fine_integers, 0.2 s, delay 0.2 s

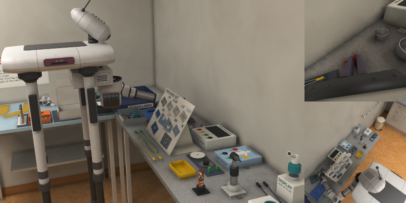R 820 212 24, 70 -38 -60, -48 -88 0, 11. Base. Camera -110 -1786 836, 30 91 -29, 95 -32 -3
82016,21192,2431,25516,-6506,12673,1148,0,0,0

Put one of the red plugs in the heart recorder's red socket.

84423,23346,8104,25883,-8245,10448,4,-14,-3,1
